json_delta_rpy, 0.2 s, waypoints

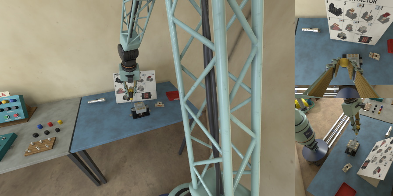R 743 65 246, 27 -1 -96, -16 -99 -3, 31. Base. Head -20 38. Camera 61 180 725, 74 -27 -61, -34 -94 0

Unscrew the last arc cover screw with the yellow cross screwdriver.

{"arm": {"position": {"x": 0.0, "y": -0.2, "z": 0.4}, "rotation": {"roll": -0.3, "pitch": 0.1, "yaw": -11.7}, "grip": 0.00}, "base": {"forward": 0.0, "left": 0.4, "turn_left": 0.0}, "head": {"pan": -0.7, "tilt": 0.0}}
